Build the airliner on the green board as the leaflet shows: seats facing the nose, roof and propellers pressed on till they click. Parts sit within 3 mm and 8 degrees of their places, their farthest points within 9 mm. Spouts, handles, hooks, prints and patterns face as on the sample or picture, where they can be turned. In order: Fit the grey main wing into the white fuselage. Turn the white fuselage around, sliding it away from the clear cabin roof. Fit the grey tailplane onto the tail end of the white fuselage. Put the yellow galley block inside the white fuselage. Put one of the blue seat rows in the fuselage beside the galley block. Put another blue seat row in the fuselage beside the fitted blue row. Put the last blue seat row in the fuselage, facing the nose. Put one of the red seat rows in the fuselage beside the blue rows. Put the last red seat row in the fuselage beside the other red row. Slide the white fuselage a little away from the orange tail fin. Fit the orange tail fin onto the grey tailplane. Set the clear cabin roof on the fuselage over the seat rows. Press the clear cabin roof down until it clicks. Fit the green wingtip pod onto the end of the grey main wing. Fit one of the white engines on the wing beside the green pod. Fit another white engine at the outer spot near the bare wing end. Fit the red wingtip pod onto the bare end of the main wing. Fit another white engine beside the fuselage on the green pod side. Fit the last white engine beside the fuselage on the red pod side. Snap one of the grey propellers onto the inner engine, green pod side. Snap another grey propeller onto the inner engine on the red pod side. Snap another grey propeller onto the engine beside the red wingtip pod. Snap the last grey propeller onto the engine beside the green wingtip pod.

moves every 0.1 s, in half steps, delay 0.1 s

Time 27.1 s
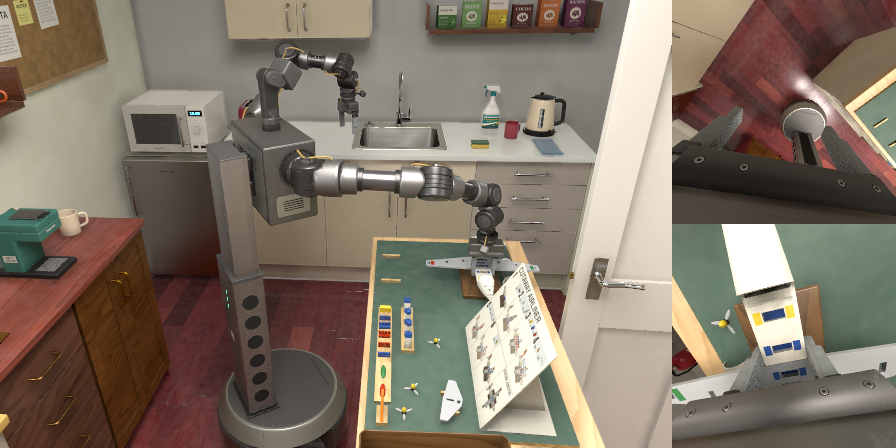C527 R620751637500600500401500513053e569654614 L511675817500600500544500410110e448597817

R478498499500490500500
R469498499500476500500
R468498497500462500500
R471498498501454502500
R478496499501454502500
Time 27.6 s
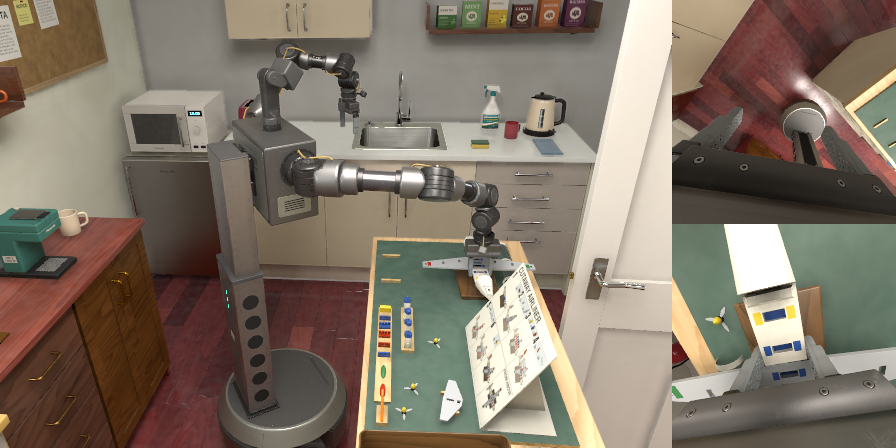C527 R617751637501600500400501498054e568652608 L511675818500600500544500410110e448597817

R485494502500454500500e496500489
R489494504500452500500e498500492
R491494508500452500500e502490499
R492492507500454500500e501490502
R492492509500452500500e502500499
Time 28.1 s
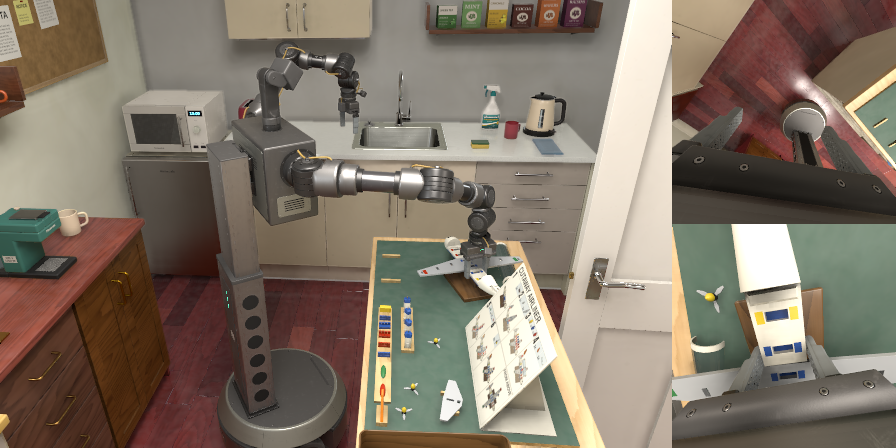C527 R614751637500600500408500461055e568652608 L511675817500600500544500410110e448597817

R494490510502452499500
R495490512502456499500
R495490512502458499500
R492490514500456500500
R492488514500456500500
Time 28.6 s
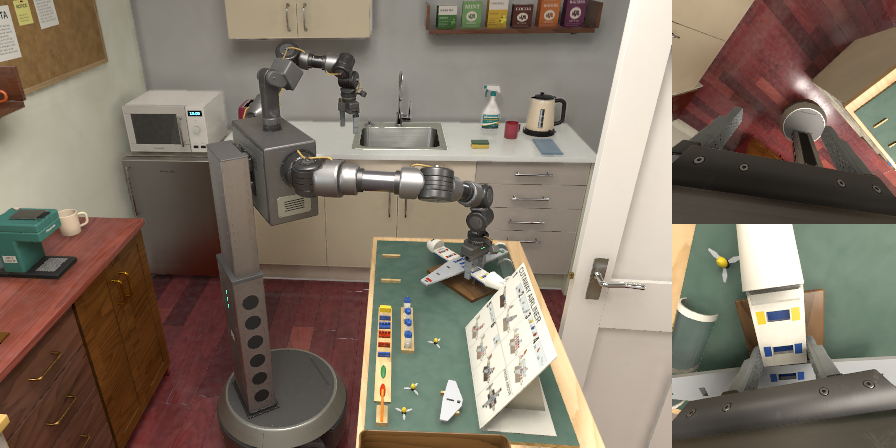C527 R613752640500600500426500433056e568652609 L511675817500600500544500410110e448597817

R490488515502458499500e499496498
R492488514502458499500e500502496
R490488515502458499500e500494500
R490488515502458499500e501488502
R486488515500458500500
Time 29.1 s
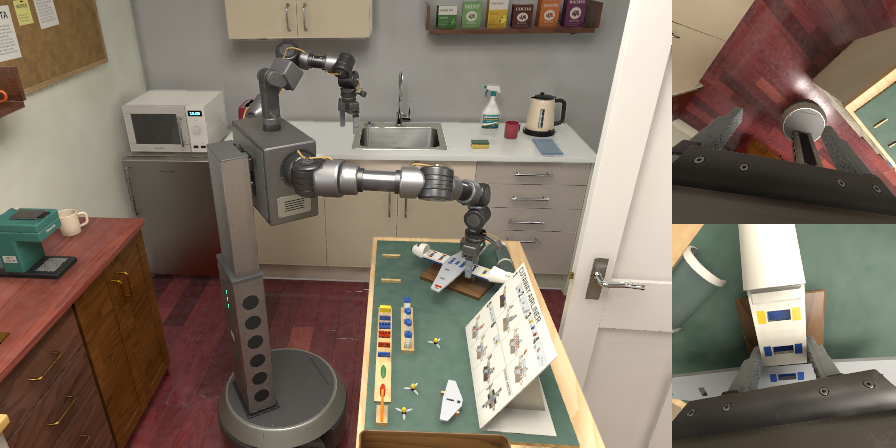C527 R612752643500600500454500411056e569651610 L511675817500600500544500410110e448597817

R484488516500456500500
R485488518500456500500e501496502
R485488518502458499500e500500496
R484488516503458501500
R484488516502460499500
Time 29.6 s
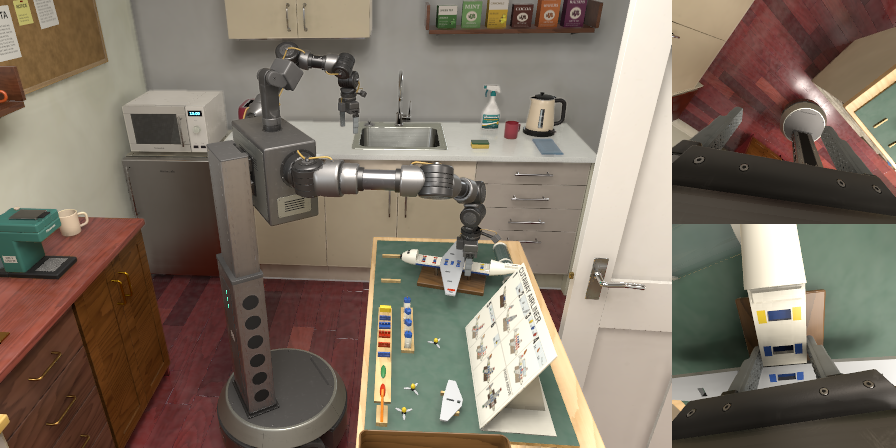C527 R609752647500600500488500401056e569651611 L511675818500600500544500410110e448597817

R480488518500460500500
R478488517500458500500
R477488516501458502500
R476488514501458502500
R476488514502458499500
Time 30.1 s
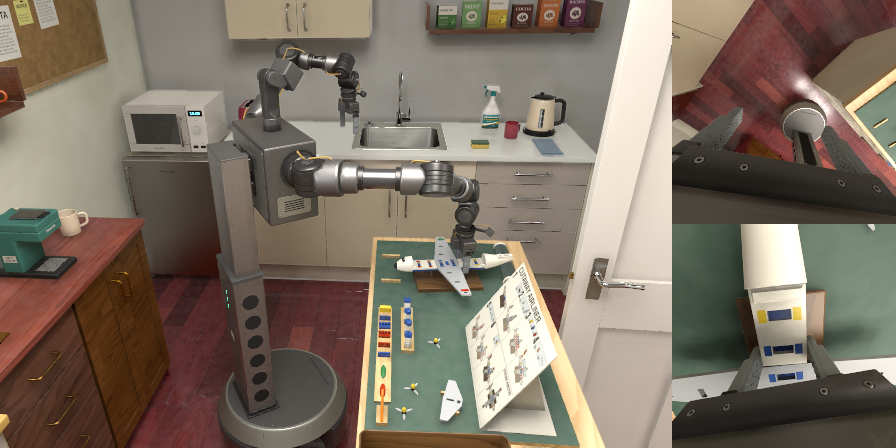C527 R604752652500600500523500403057e569650612 L511675818500600500544500410110e448597817

R474488515502460499500
R474488515500460500500e500494496
R471488514500458500500e499500494
R469488514500458500500e499494498
R468488512500460500500
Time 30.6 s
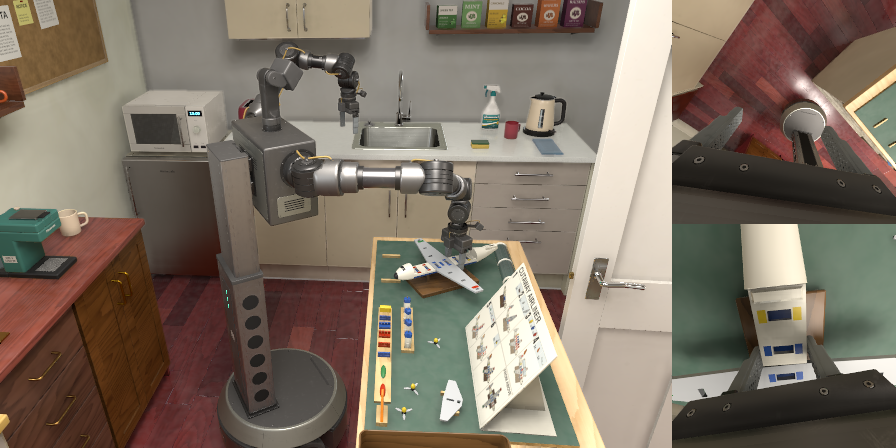C527 R598752656500600500555500417057e569649612 L511676818500600500544500410110e448597817

R465486511500460500500
R464488509500458500500
R464488509500460500500
R461488509500460500500
R458488508501460502500
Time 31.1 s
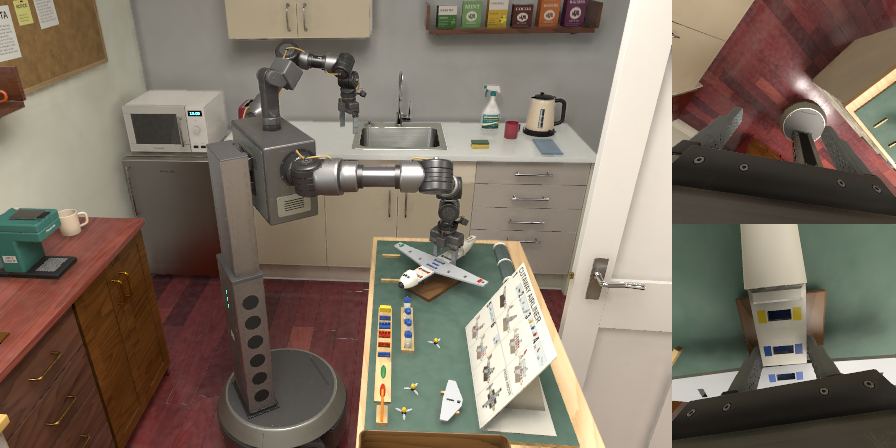C527 R590752658500600500580500440056e569647612 L511675818500600500544500410110e448597817

R453488506501460502500
R450488506498462501500e498502489
R449488504498468501500e498506485
R455488503501478502500e497500488
R463490500501488502500e498494497
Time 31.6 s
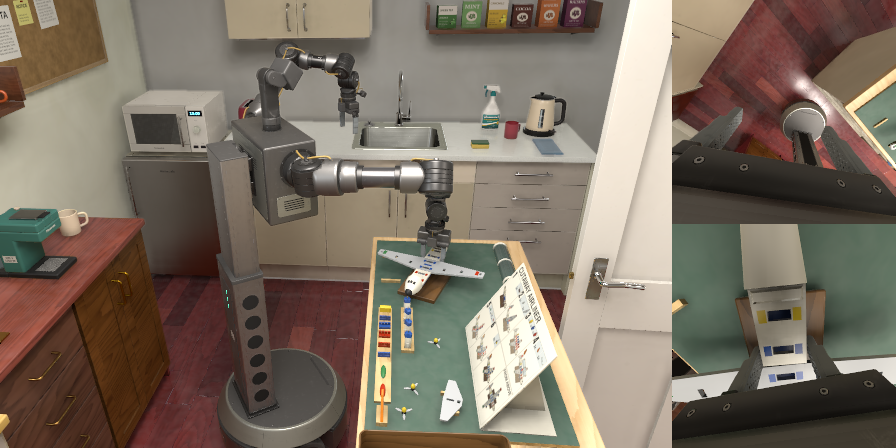C527 R578751660501600500595499470056e568648610 L511675818500600500544500410110e448597817

R477490500499496503500e499494498
hold
hold
R496488500
hold
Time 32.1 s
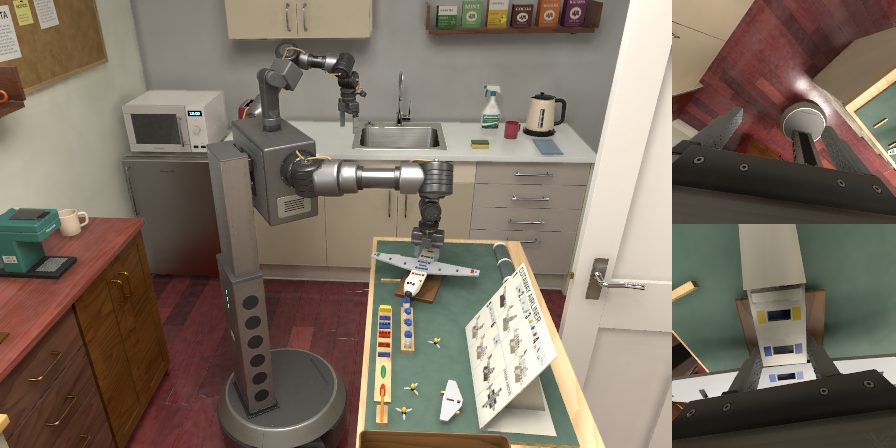C527 R576752660500600500596500472056e568648610 L511675817500600500544500410110e448597817

R497498499500500500500
hold
hold
hold
R500500500
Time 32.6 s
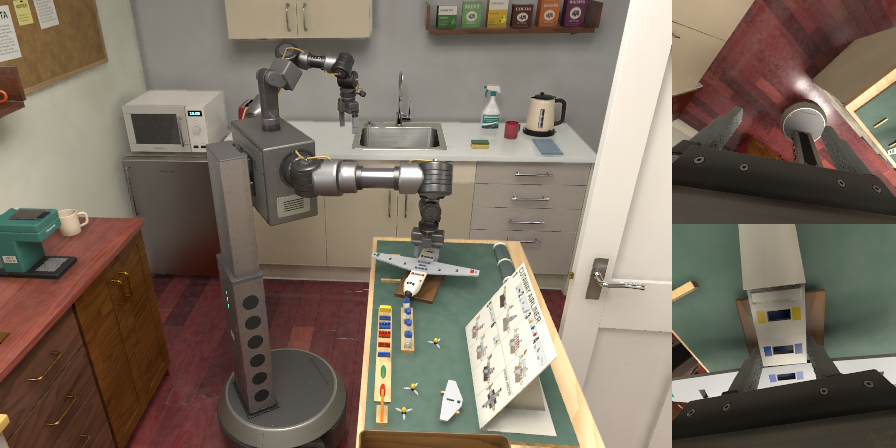C527 R575752660500600500596500472056e568648610 L511675818500600500544500410110e448597817

hold
hold
hold
R500500500500500500523
hold
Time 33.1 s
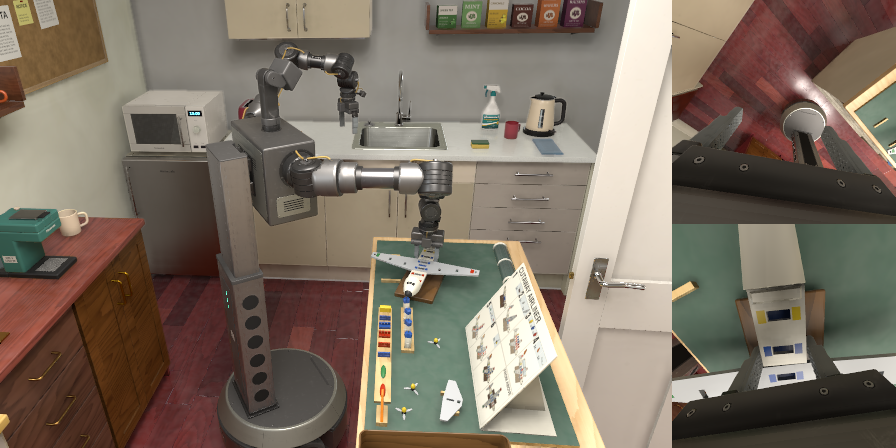C527 R575752660500600500596500472060e568648610 L511675817500600500544500410110e448597817

hold
hold
hold
hold
R497494499
R497470499
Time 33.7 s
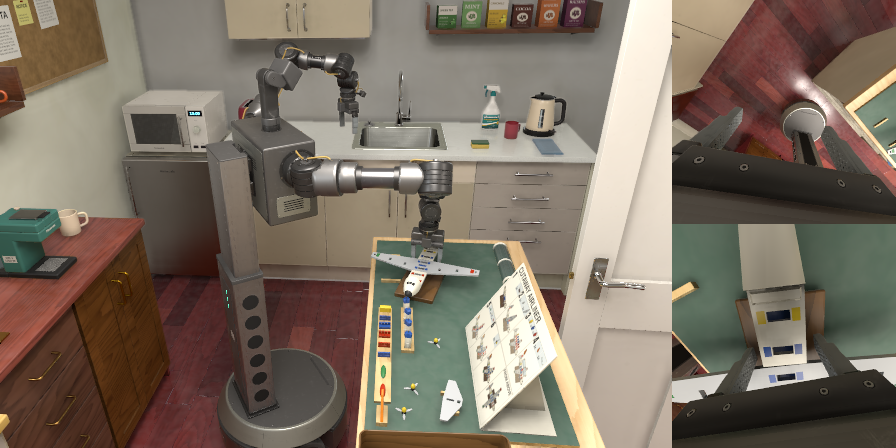C527 R575752660500600500596500472079e568648610 L511675818500600500544500410110e448597817

R501446497500502500500
R510430485499514503500
R524430465499530503485
R545436435498554504500
R560446408496572505500
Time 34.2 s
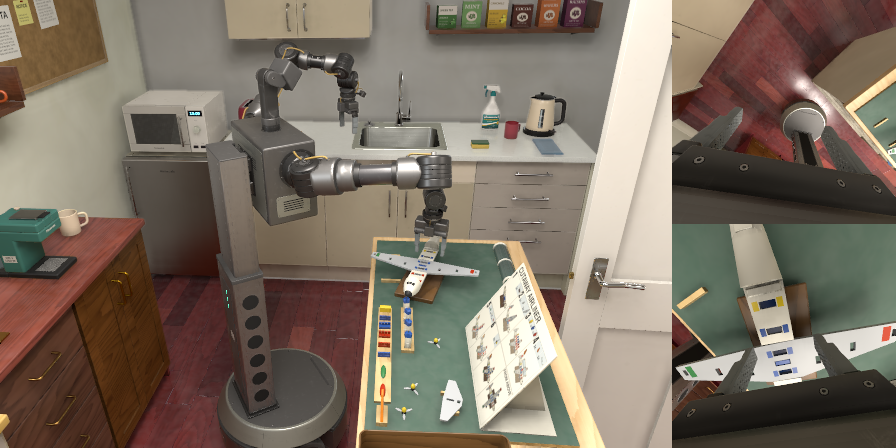C527 R580736654498600500589501454072e565640601 L510675818500600500544500410110e448597817

R564458387494584506500e472480431
R561468377494588506500
R552476370495588503500
R542482369495586503500
R533488365495584503500
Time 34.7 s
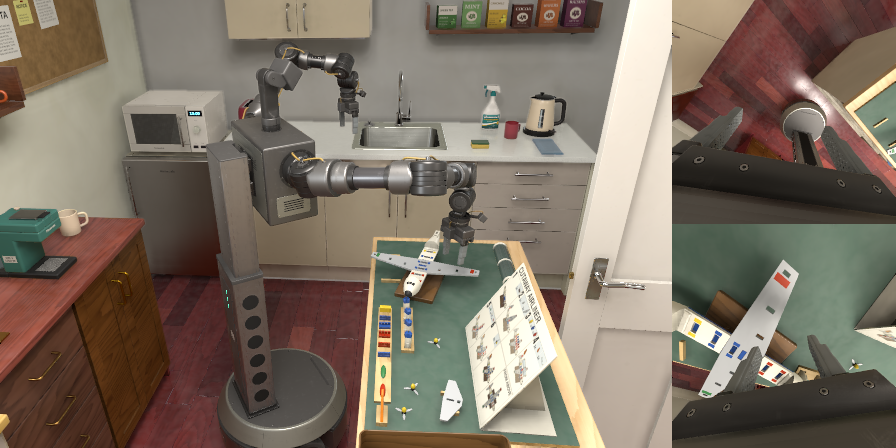C527 R594728623493600499534501406064e558639584 L511675818500600500544500410110e448597817

R526494365495580503500
R519498362494580501500
R510502362494578501500
R502504360494578501500e466512453
R496508361496576500500
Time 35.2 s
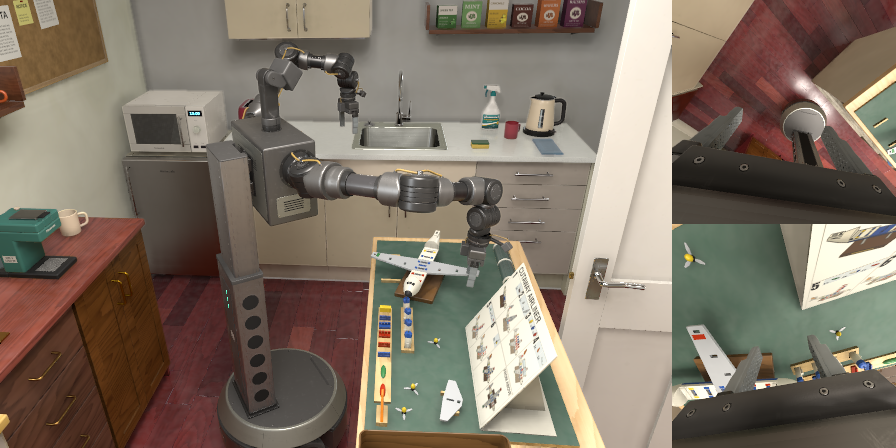C527 R598728589491600501465498406064e549643570 L511675817500600500544500410110e448597817

R488510364495572499500
R481512363495572499500
R474514363495572499500
R468516364495572499500
R462518367495568499500
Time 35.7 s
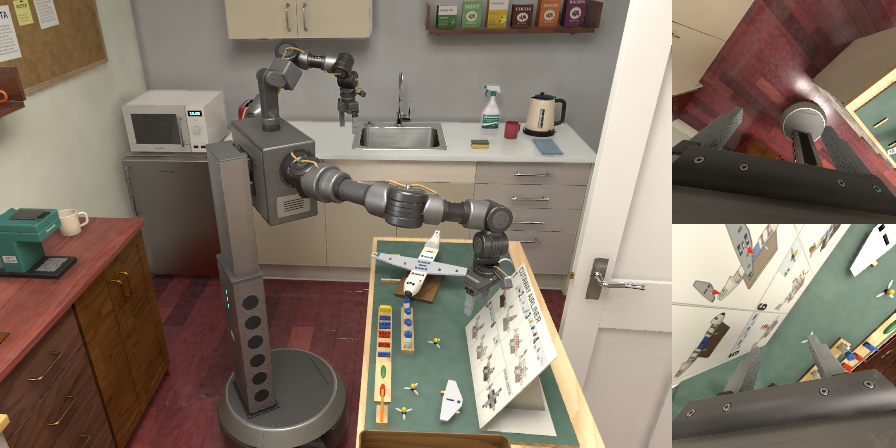C527 R592731555493600503416496445064e539648559 L511675817500600500544500410110e448597817

R457520370495568499500
R450524374494566497500
R445526377494566497500
R440530380495564496500
R437534384495564496500
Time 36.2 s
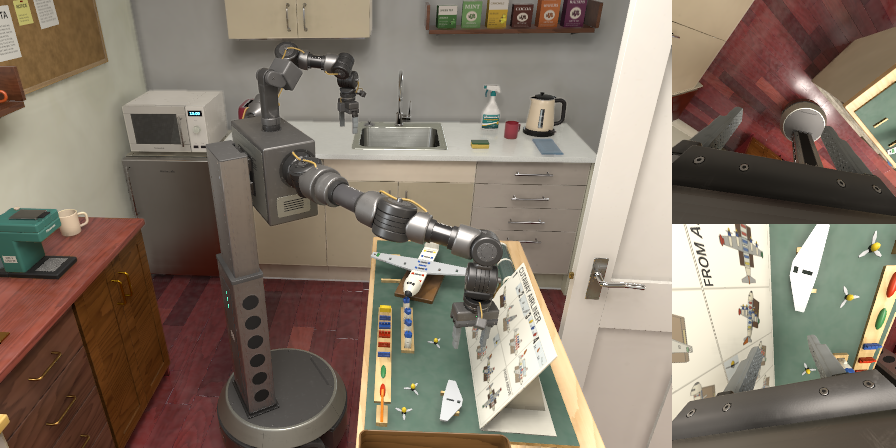C527 R580737523497600503400497501064e532653553 L511675817500600500544500410110e448597817

R438542397495556496500
R447546417495544496500
R465548448496528498500
R484542477496514498500
R497526495
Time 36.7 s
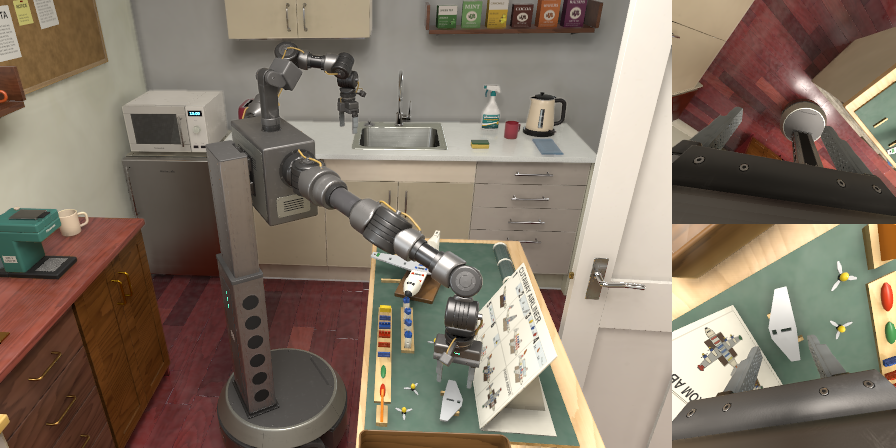C527 R569748506500600500406500534064e528659551 L510675817500600500544500410110e448597817

hold
R501500502
hold
hold
R503508501
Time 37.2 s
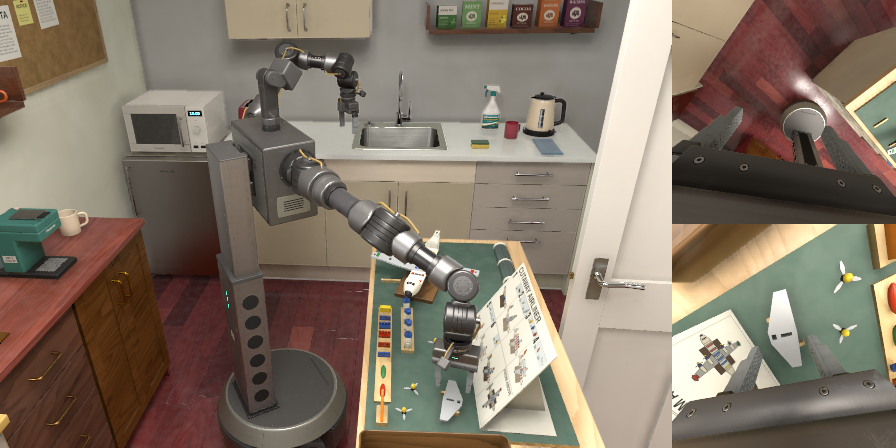C527 R569750506500600500406500534064e527659550 L511675817500600500544500410110e448597817

R504524502501498502500
R505540504
R504552502
R501550502
R497538499
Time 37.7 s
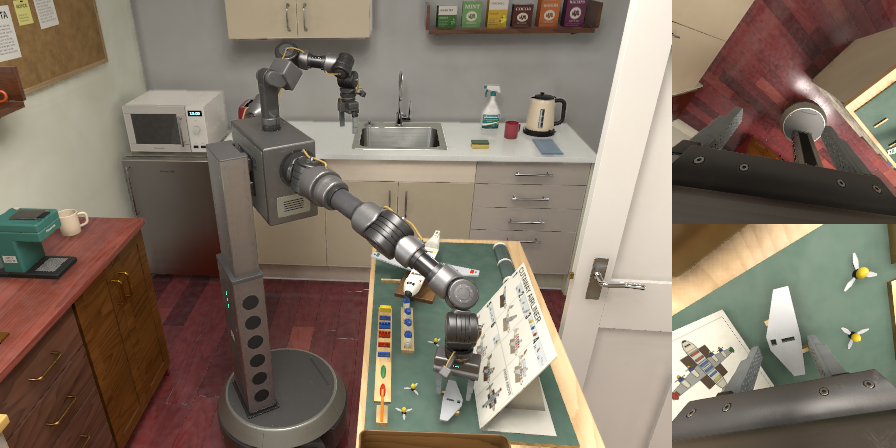C527 R570759507499600500406499533064e530663552 L511675818500600500544500410110e448597817

R499522498
R500508500
hold
R500500500502500499479
R500500500
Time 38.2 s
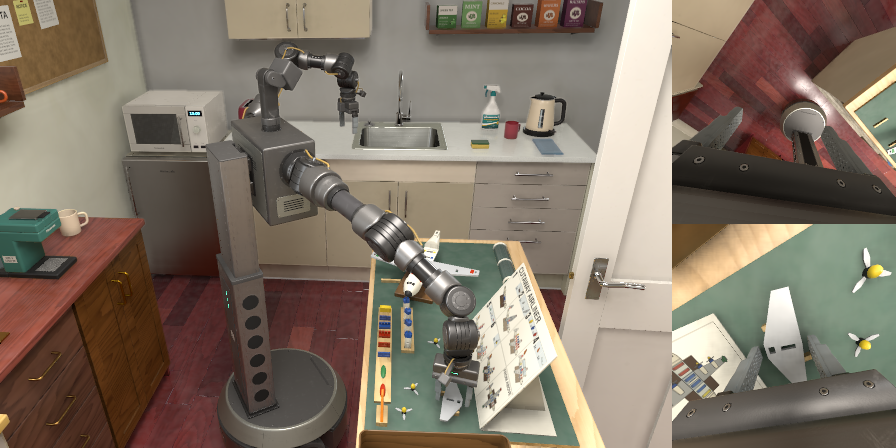C527 R569762506500600501406499533064e530665553 L511675818500600500544500410110e448597817

R500500500500500500500
hold
hold
hold
R500478500500500500493
R500456500
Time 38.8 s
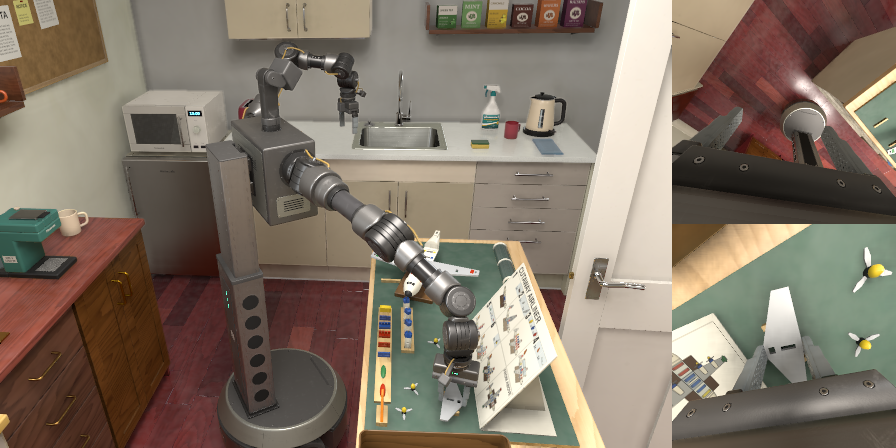C527 R569762506500600500406499533049e530664553 L511675817500600500544500410110e448597817

R504440507500496500500
R509434520502488499500
R525432550505472501500
R542434580508456502500
R555438602511444503500
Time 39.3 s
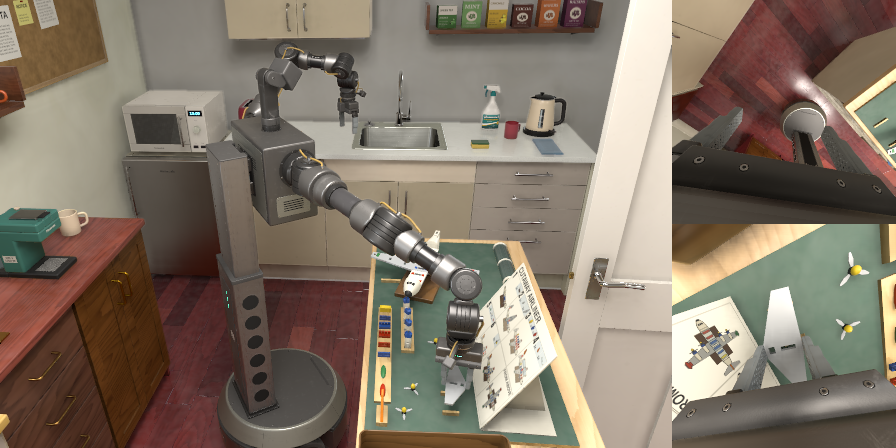C527 R574745515500600503401499516049e530657552 L510675817500600500544500410110e448597817

R556440613512438500500
R554442617512436500500
R552444618511436498500
R550446619511434498500
R547446621511432496500
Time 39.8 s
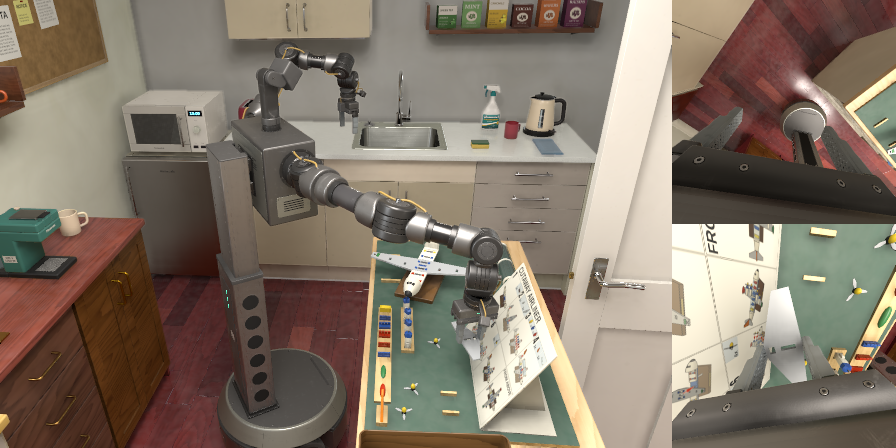C527 R586732540496599510405500468049e535651556 L510675817500600500544500410110e448597817

R544446625511432496500
R540448625511432496500
R538448626511428496500
R535448628512428493500
R532448627511426491500
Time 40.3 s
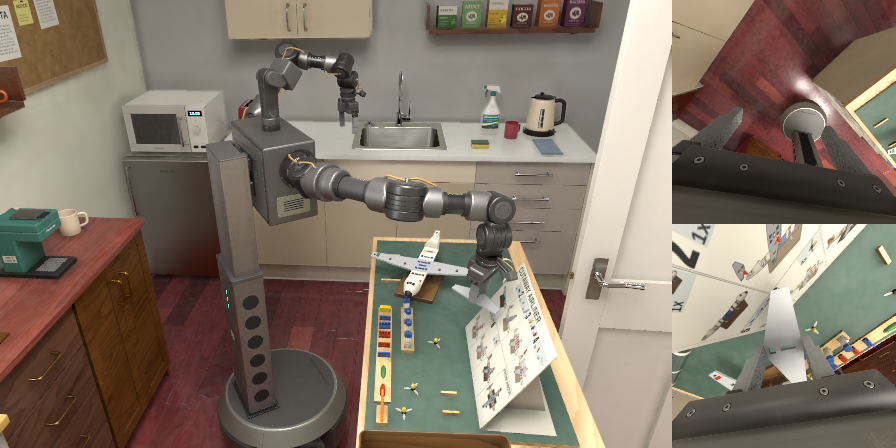C527 R597719571492598516441508420049e544640565 L511675817500600500544500410110e448597817

R528448629511424491500e537454555
R524450629511424491500e539452563
R520450630511422491500
R514452633510420490500
R513454634511416487500
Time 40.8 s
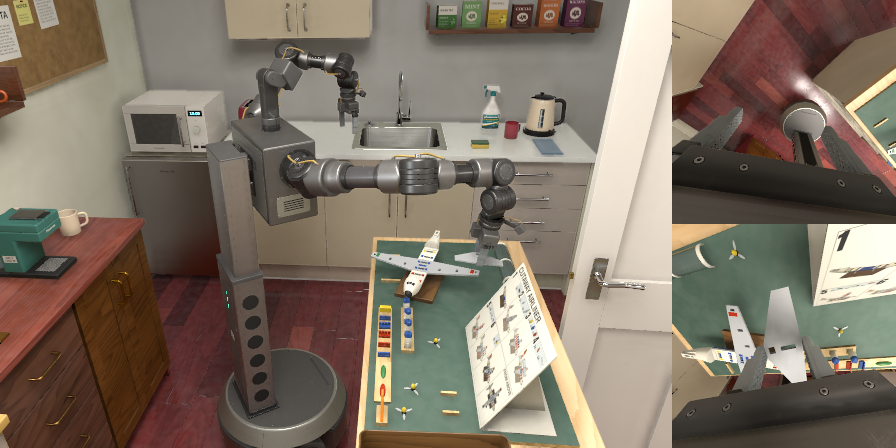C527 R604707603488598518504518402049e553629580 L511675817500600500544500410110e448597817

R505456633511414487500
R502458631511412487500
R496462634511406487500
R492466634510404485500e516456588
R485472634509400483500
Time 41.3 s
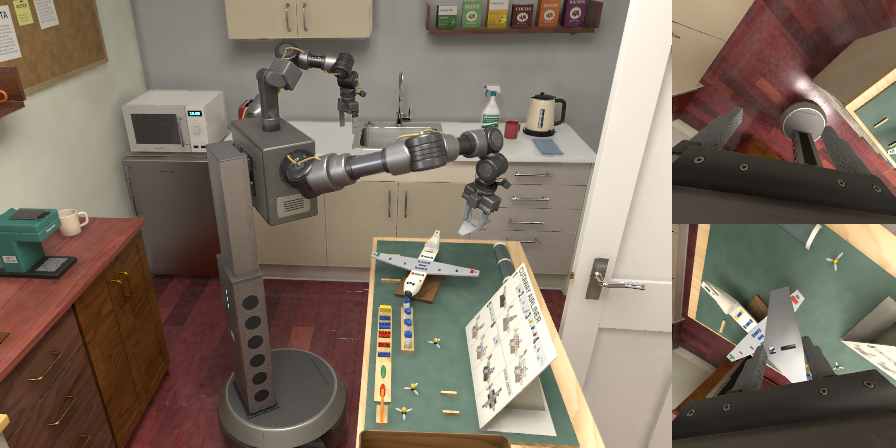C527 R604697637486598516573521435049e559619601 L511675817500600500544500410110e448597817

R480476629509396483500
R474484623507396484500
R471492618506394483500
R467504611503394482500
R463512607503392482500e501488573
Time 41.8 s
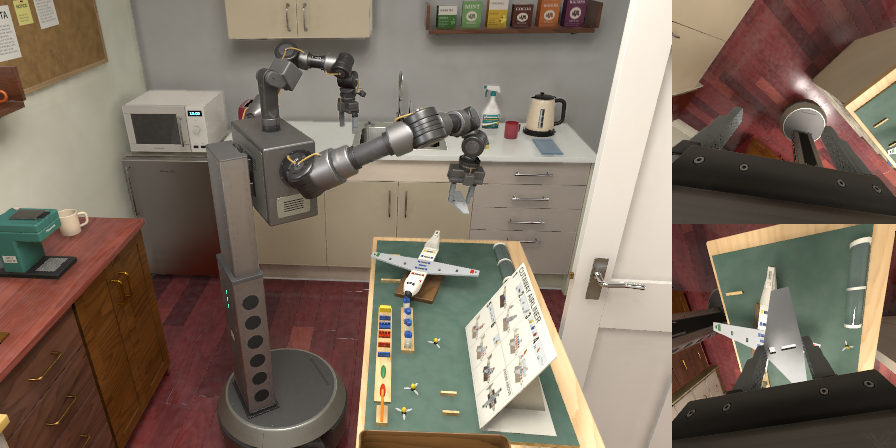C527 R599693668489599509598509520049e560610622 L511675818500600500544500410110e448597817

R458526598502394483500e502496571
R457538590500396484500e499498570
R458556580496402486500e500506572
R460572567495412487500
R474588543497440490500
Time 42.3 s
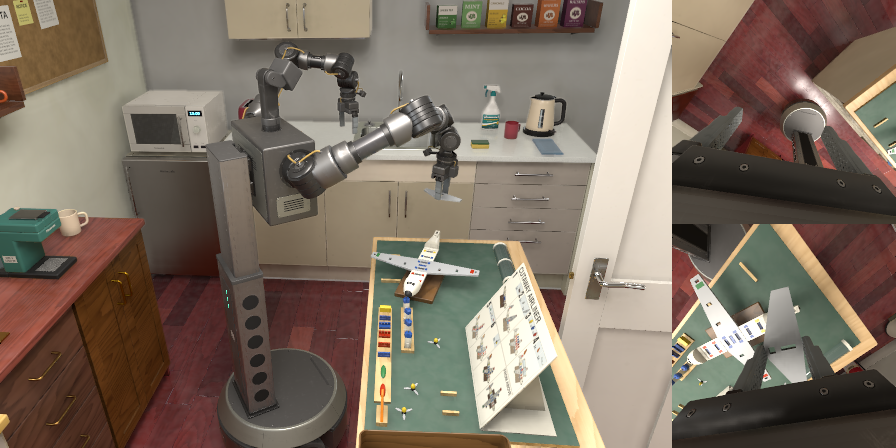C527 R589702691498600501546500589049e560611641 L510675818500600500544500410110e448597817

R486600520500470496500
R499610503
R501614497
R501598497
R500568500
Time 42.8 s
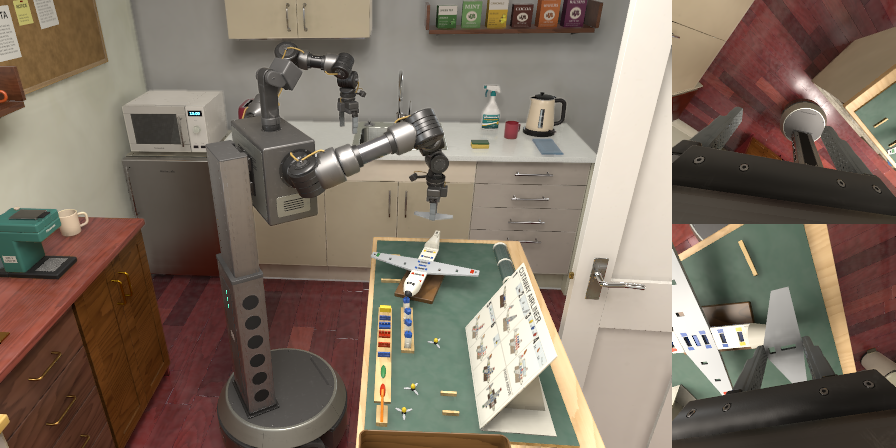C527 R586728695500600500527500596049e566627646 L511675817500600500544500410110e448597817

R498534501
R497512499
hold
hold
hold
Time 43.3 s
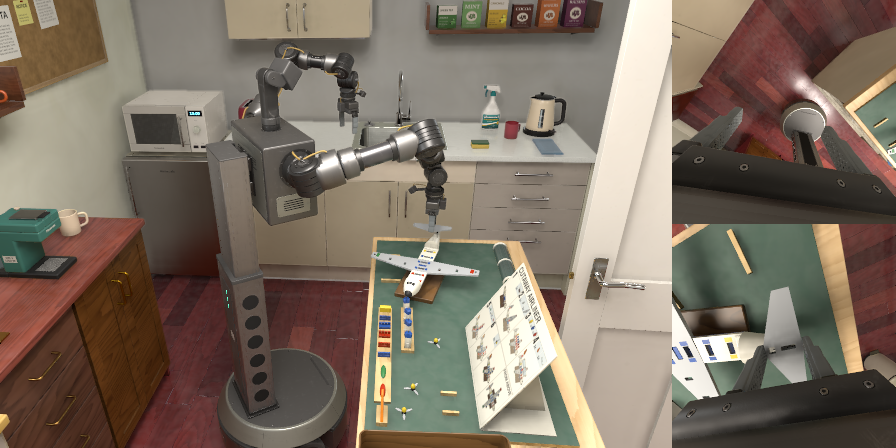C527 R586735695501600500527499596049e566630647 L510675818500600500544500410110e448597817

R509500499500504500500
R515498498500506500500
hold
R506500499
R502500499
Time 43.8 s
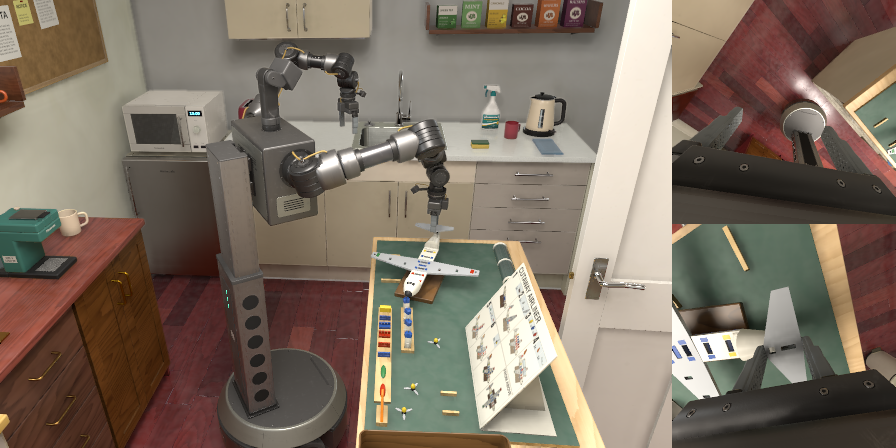C527 R588735695501600500530499595049e567631647 L511675818500600500544500410110e448597817

hold
hold
R498502501
R498506501500502500500
R498510501
R500512500
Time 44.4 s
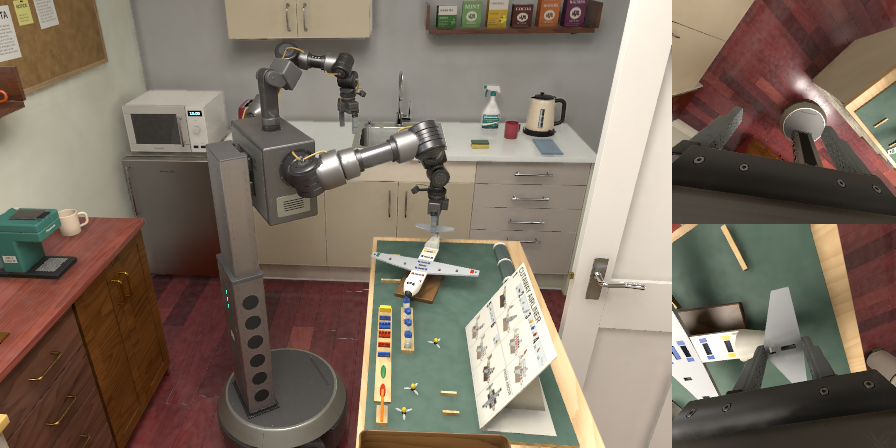C527 R588736695501600500531500595049e567632647 L511675818500600500544500410110e448597817

R500512500
R500512500
R500510500
R499510498
R499510498
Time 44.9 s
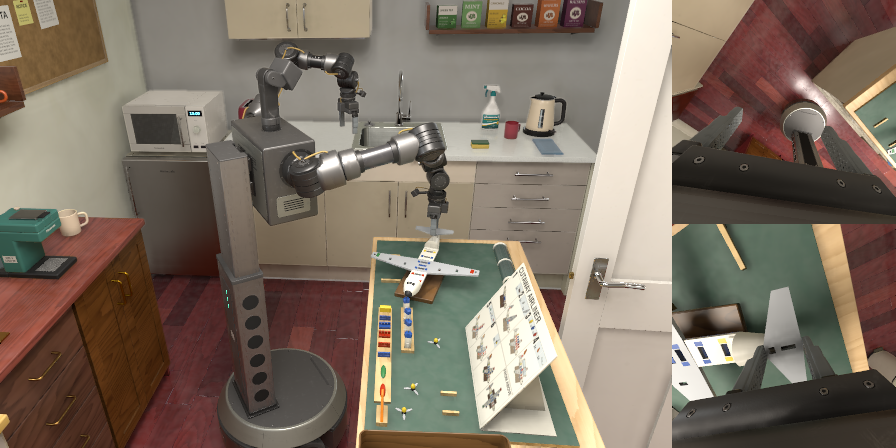C527 R588739695501600500531500595049e567634647 L510675818500600500544500410110e448597817

R499514498
R500500500
hold
hold
hold
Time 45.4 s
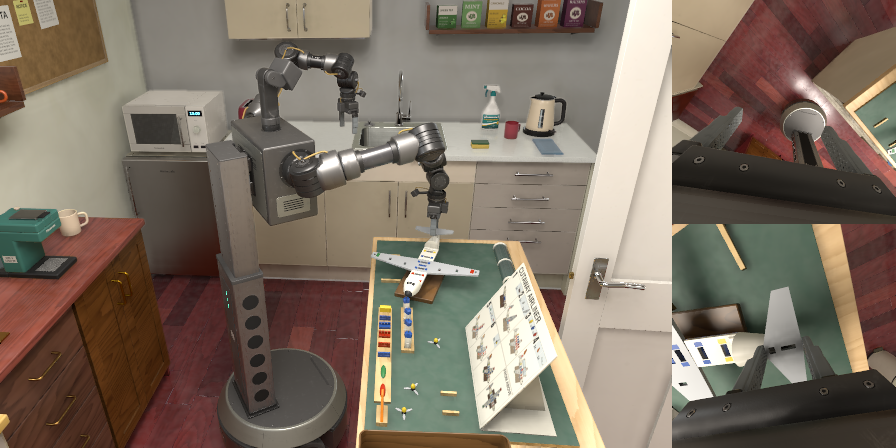C527 R588739695501600500531500595049e567634648 L511675818500600500544500410110e448597817

hold
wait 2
R500504500
R500508500
R500514500
R499518498
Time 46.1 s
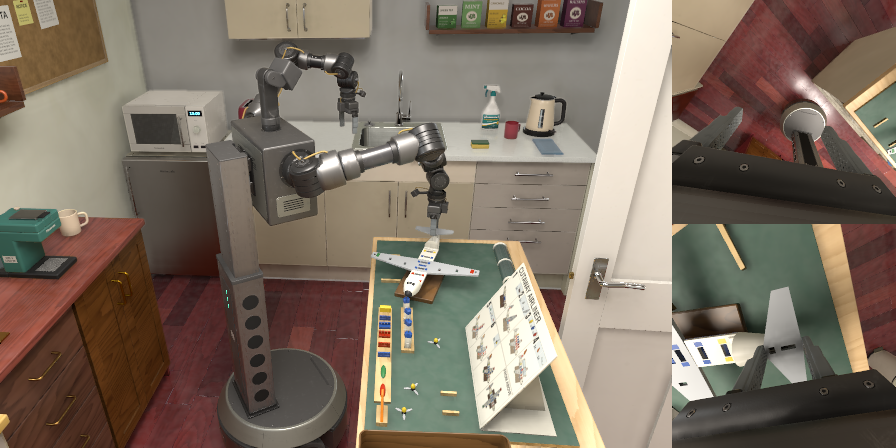C527 R588739695501600500531500595049e567634648 L510675817500600500544500410110e448597817

R498522497
R498526497499500503500
R497530495
R497532495
hold
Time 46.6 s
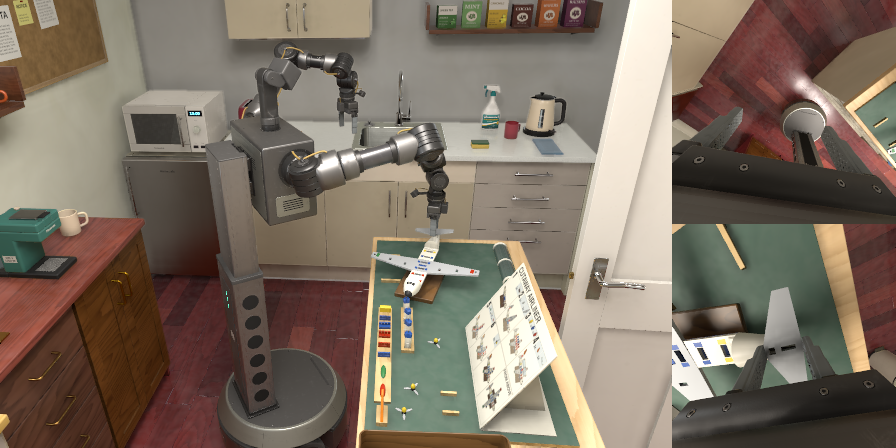C527 R588740695501600499531501595050e567635649 L510675818500600500544500410110e448597817

R504502500500500500500
R504502500503500501500
hold
hold
hold
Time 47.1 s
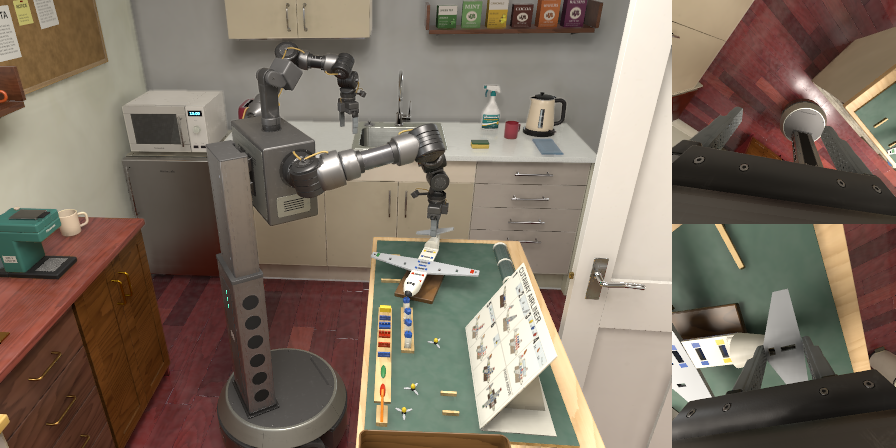C527 R588740695501600500531500595049e567635648 L511675818500600500544500410110e448597817

hold
R499492498503500505500
R501482497505502509500
R505478497509506516500
R505484497509508520500 L499500498
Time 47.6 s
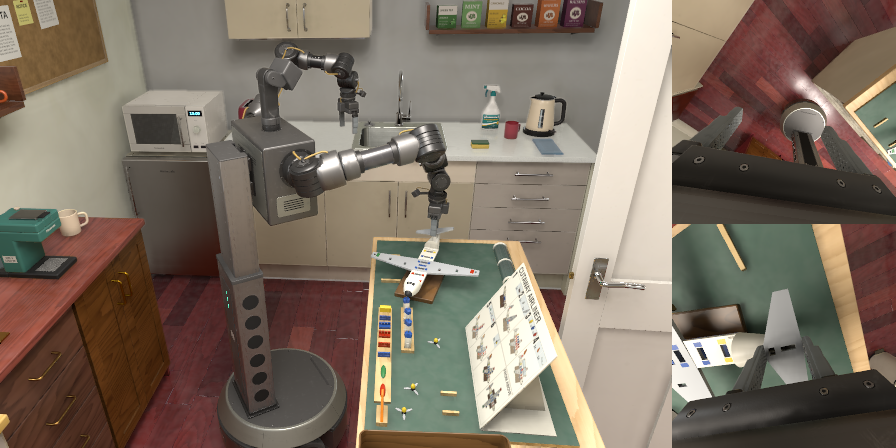C527 R588738695497600502532499595049e567634645 L511675818500600500544500410110e448597817

R507490496510508525500
R505496497510508525500
R505500497510508522500
R505500497508506518500
R503498498504504511500
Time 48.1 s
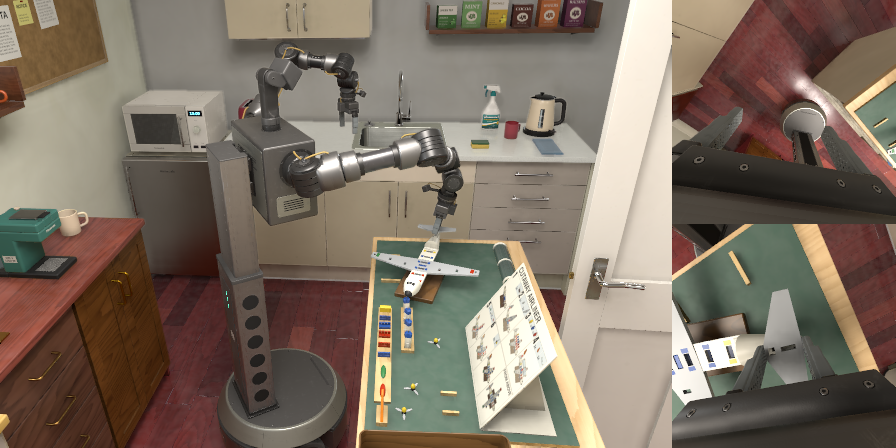C527 R590736694478597511539498592049e569638642 L511675818500600500544500410110e448597817

hold
hold
hold
hold
hold
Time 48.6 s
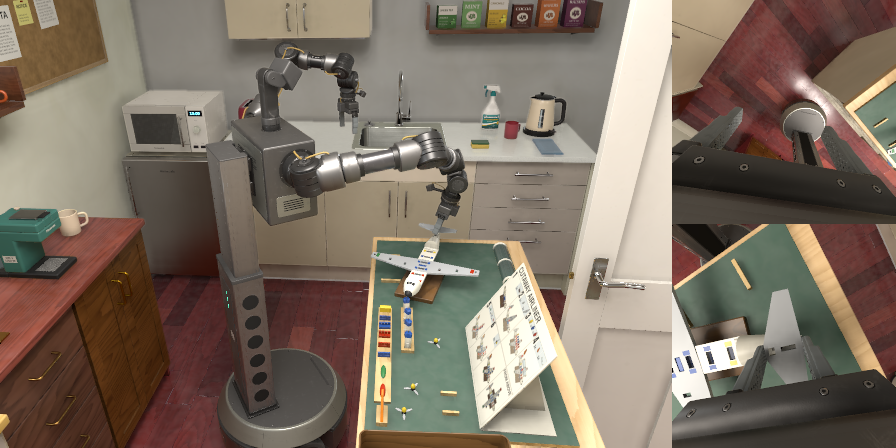C527 R590736694475596512540499592049e569638642 L511675818500600500544500410110e448597817

R500502500
R498504501
R498508501
R500510500
R500510500
R500510500
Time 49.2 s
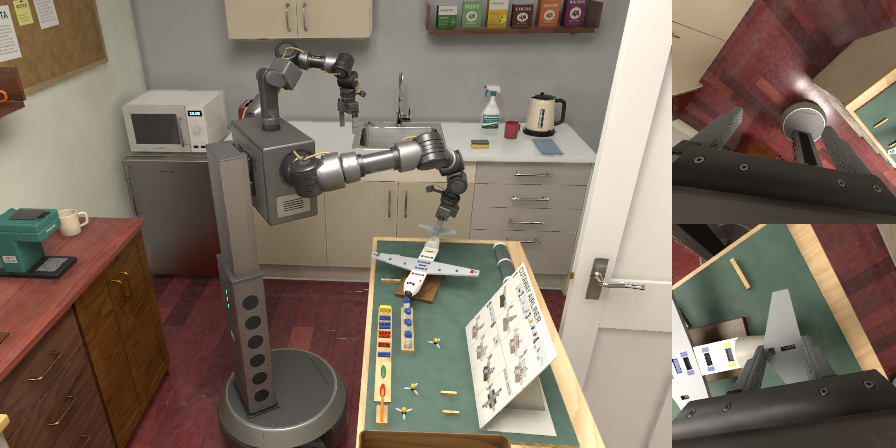C527 R590738694475596512540499592049e569640643 L511675818500600500544500410110e448597817

R500510500
R500510500
R500510500
R500512500
R500500500
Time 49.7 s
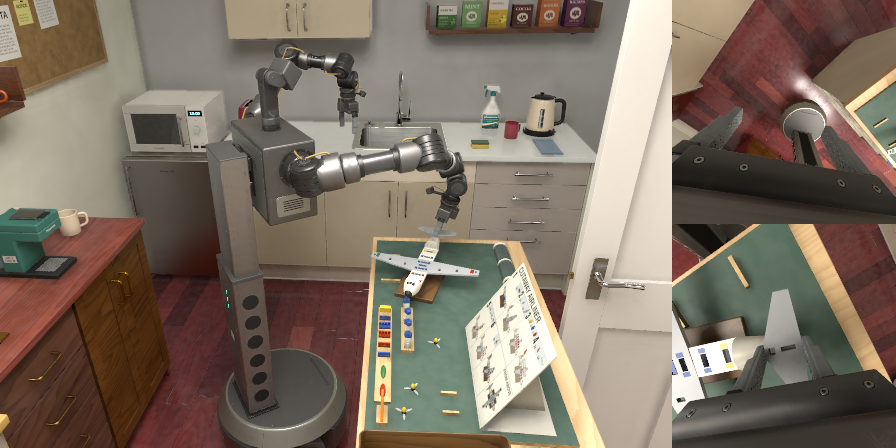C527 R590739694475596512540499592049e569641644 L510675817500600500544500410110e448597817

R501500502
hold
hold
hold
hold
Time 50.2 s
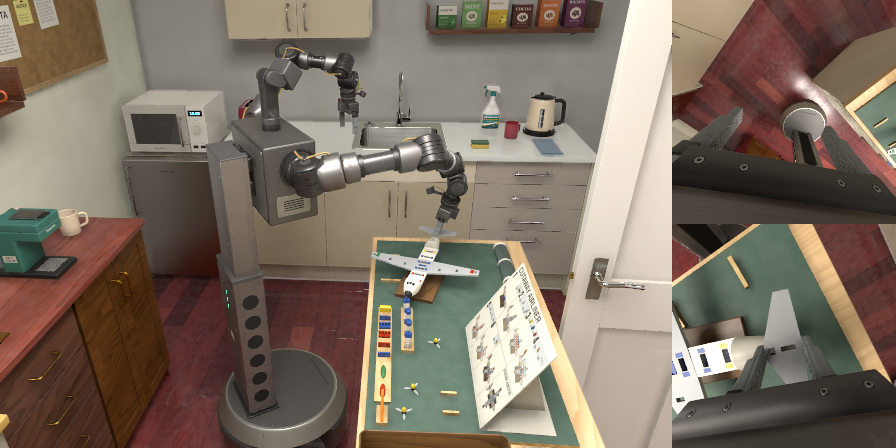C527 R590739694475596512540498592049e569641643 L510675817500600500544500410110e448597817

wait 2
R497504499
R497506499
R497508499
R496510498
R496510498500500500500
hold
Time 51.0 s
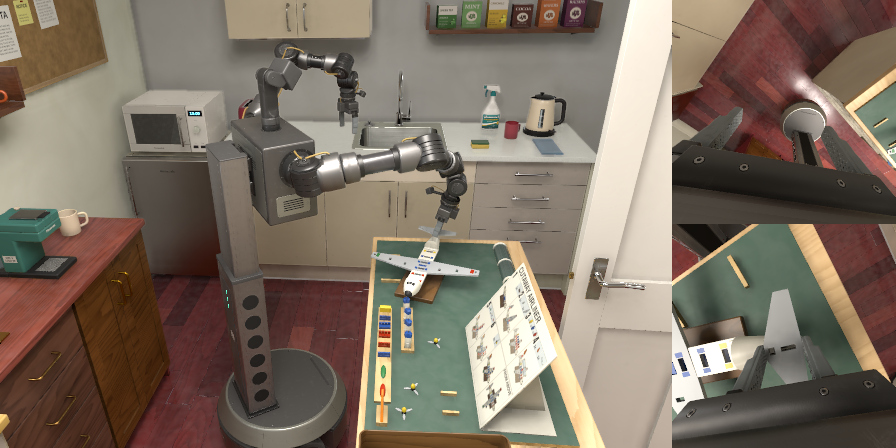C527 R590739694476596512540499592049e569641644 L510675818500600500544500410110e448597817

hold
R499506498
R499502498501500502510
R499500498501500502508
hold
R500500500
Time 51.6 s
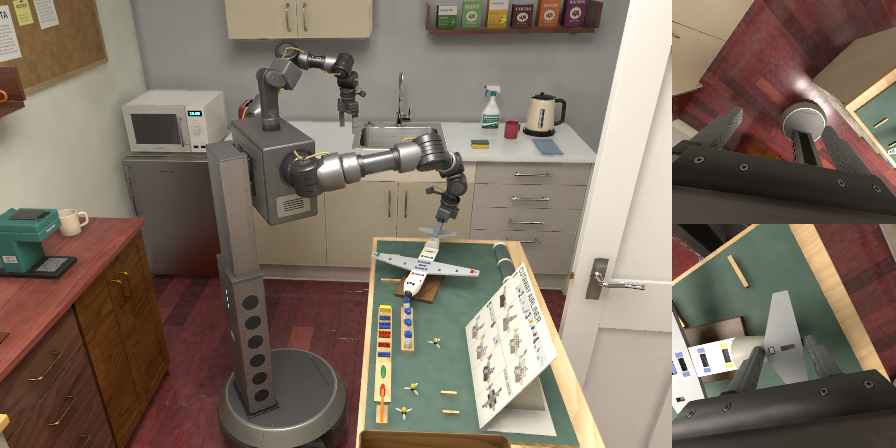C527 R590739694475596512539499592059e569641644 L511675818500600500544500410110e448597817

hold
hold
hold
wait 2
R500486500
R500472500
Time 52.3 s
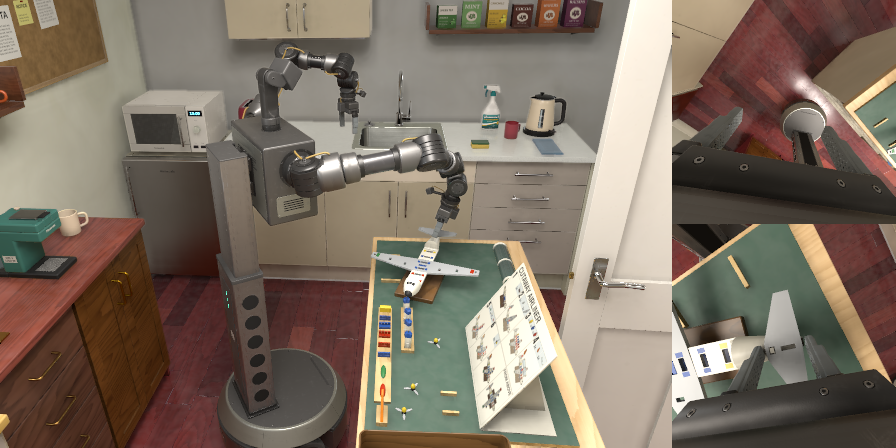C527 R590739694475596512539499592057e569640643 L511675817500600500544500410110e448597817

R500462500
R497462499
R499476498
hold
R500500500
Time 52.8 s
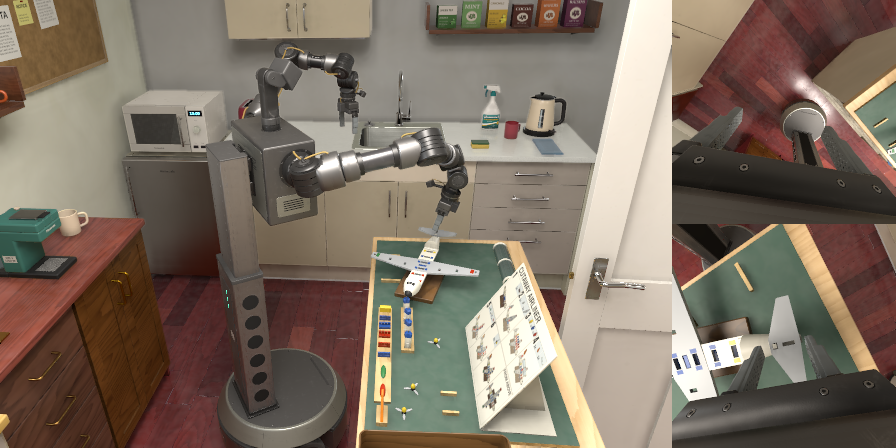C527 R590732694475596512540499592057e568635642 L510675817500600500544500410110e448597817

hold
hold
B500500497
B500500486
B500500471
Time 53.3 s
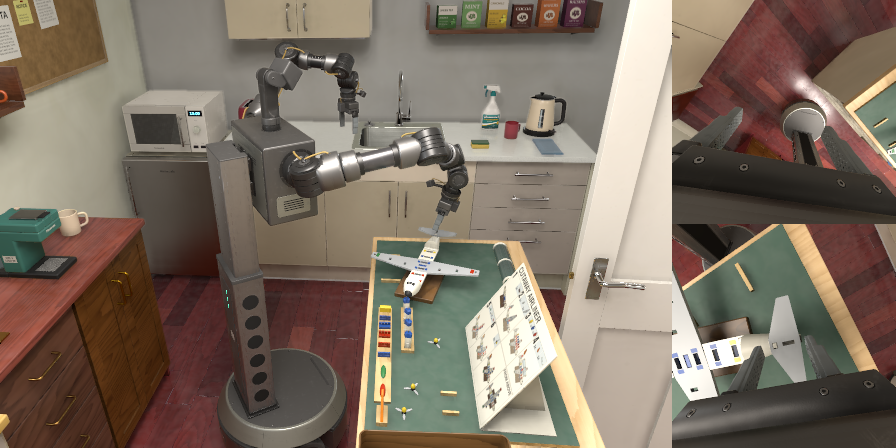C527 R590732692475596512541499591057e568635640 L512675817500600500542500409110e450597817

R501502495 L504498495 B500500457
R502502492 B500500446
B500500437
R500500496 B500500432
R499498498 L499500498 B500500430
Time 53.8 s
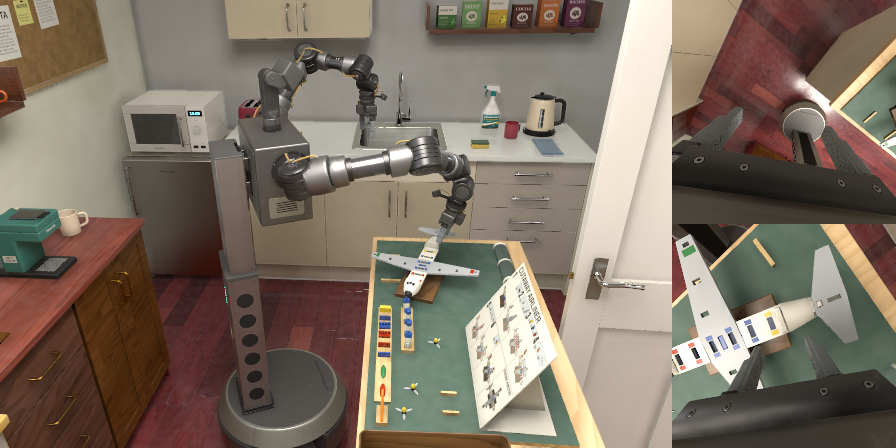C527 R589732657478596517559499581057e556635612 L540675796500600500522500402110e479597810

B500500429
B500500433
B500500440
B500500450
B500500461
